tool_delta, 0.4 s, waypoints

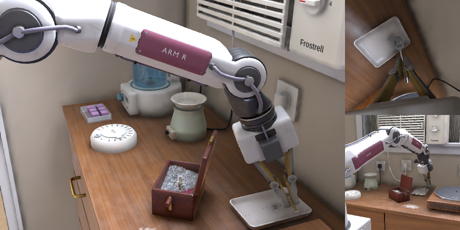R 223 448 642, 40 91 5, 92 -40 1, 6. Camera 527, 0 40 92, 100 0 0

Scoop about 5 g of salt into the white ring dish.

R501516497492479465498
